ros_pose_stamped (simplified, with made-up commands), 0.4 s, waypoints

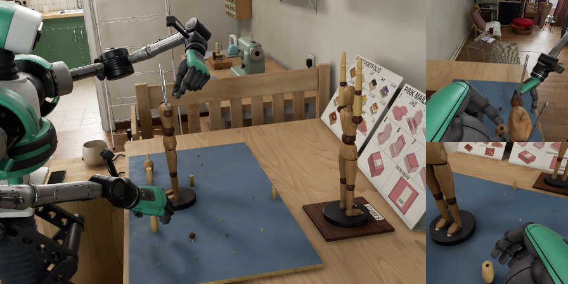R 360 -163 80, -10 57 -82, 98 18 0, 35, tips 15 22 125, 21 72 125, 4 72 126, -12 72 121, -28 75 109. L 477 33 331, -58 -20 -79, -33 94 0, 3, tips 15 -33 124, 16 -58 125, 7 -44 63, -10 -41 56, -22 -42 51. Base. Camera 385 -1270 679, 13 92 -36, 98 -16 -7
right_pose: {position: {x: 0.3601, y: -0.1635, z: 0.0799}, orientation: {x: -0.612, y: -0.731, z: -0.193, w: 0.233}}
right_gripper: {position: 0.0353}
right_thumb: {thumb_x: 0.0152, thumb_y: 0.0216, thumb_z: 0.1246}
right_index: {index_x: 0.0214, index_y: 0.0720, index_z: 0.1249}
right_middle: {middle_x: 0.0039, middle_y: 0.0718, middle_z: 0.1257}
right_ring: {ring_x: -0.0123, ring_y: 0.0723, ring_z: 0.1214}
right_little: {little_x: -0.0280, little_y: 0.0752, little_z: 0.1092}
left_pose: {position: {x: 0.4765, y: 0.0331, z: 0.3308}, orientation: {x: 0.161, y: -0.932, z: 0.054, w: 0.321}}
left_gripper: {position: 0.0030}
left_thumb: {thumb_x: 0.0154, thumb_y: -0.0332, thumb_z: 0.1242}
left_index: {index_x: 0.0158, index_y: -0.0581, index_z: 0.1252}
left_middle: {middle_x: 0.0066, middle_y: -0.0442, middle_z: 0.0631}
left_ring: {ring_x: -0.0103, ring_y: -0.0414, ring_z: 0.0561}
left_little: {little_x: -0.0218, little_y: -0.0417, little_z: 0.0509}
base: {forward: 0.0000, left: 0.0000, turn_left: 0.000}

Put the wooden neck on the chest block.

right_pose: {position: {x: 0.3602, y: -0.1636, z: 0.0803}, orientation: {x: -0.612, y: -0.731, z: -0.193, w: 0.233}}
right_gripper: {position: 0.0352}
right_thumb: {thumb_x: 0.0151, thumb_y: 0.0218, thumb_z: 0.1246}
right_index: {index_x: 0.0214, index_y: 0.0720, index_z: 0.1248}
right_middle: {middle_x: 0.0038, middle_y: 0.0719, middle_z: 0.1258}
right_ring: {ring_x: -0.0124, ring_y: 0.0729, ring_z: 0.1214}
right_little: {little_x: -0.0280, little_y: 0.0750, little_z: 0.1092}
left_pose: {position: {x: 0.4456, y: 0.0058, z: 0.3604}, orientation: {x: 0.084, y: -0.941, z: 0.028, w: 0.326}}
left_gripper: {position: 0.0000}
left_thumb: {thumb_x: 0.0170, thumb_y: -0.0461, thumb_z: 0.1202}
left_index: {index_x: 0.0177, index_y: -0.0467, index_z: 0.1216}
left_middle: {middle_x: 0.0065, middle_y: -0.0450, middle_z: 0.0626}
left_ring: {ring_x: -0.0103, ring_y: -0.0431, ring_z: 0.0556}
left_little: {little_x: -0.0213, little_y: -0.0417, little_z: 0.0507}
base: {forward: 0.0000, left: -0.0002, turn_left: 0.000}
